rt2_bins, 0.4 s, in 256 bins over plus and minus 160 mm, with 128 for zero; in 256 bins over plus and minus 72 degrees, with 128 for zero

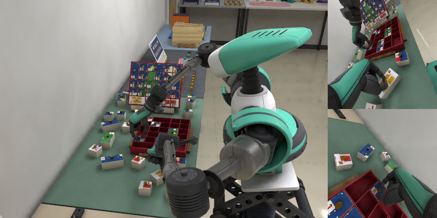R 505 -173 53, -3 -1 -100, 94 33 -3, 10, tips 15 30 125, 15 66 125, 6 44 70, -10 40 64, -21 39 58. L 365 42 49, 0 0 -100, -44 90 0, 1, tips 15 -34 124, 16 -57 126, 6 -44 71, -10 -40 63, -21 -39 57. Base. Camera 214 1015 826, 13 -88 -46, -99 -15 0

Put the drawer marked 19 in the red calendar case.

0 131 124 150 128 128 127 228 128 128 128 128 127 128 128 128 130 128 128 130 127 128 130 128 128 149 128 128 128 255 128 128 128 128 128 128 128 128 127 128 128 128 127 127 127 128 128 128
